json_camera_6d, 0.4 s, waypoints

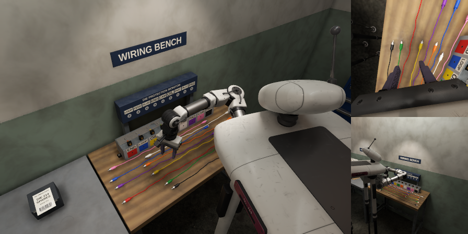R -36 182 1079, -7 78 62, -90 -32 29, 50. Base. Camera 1872, -1 -76 -65
{"arm": {"position": [-0.036, 0.182, 1.079], "rotation": [-0.425, 0.536, -0.729, -0.902, -0.316, 0.294], "gripper": 0.050}, "base": [0.000, 0.000, 0.000]}

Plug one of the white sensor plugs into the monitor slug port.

{"arm": {"position": [-0.096, 0.192, 1.179], "rotation": [-0.719, 0.363, -0.592, -0.680, -0.541, 0.495], "gripper": 0.026}, "base": [0.000, 0.000, 0.000]}
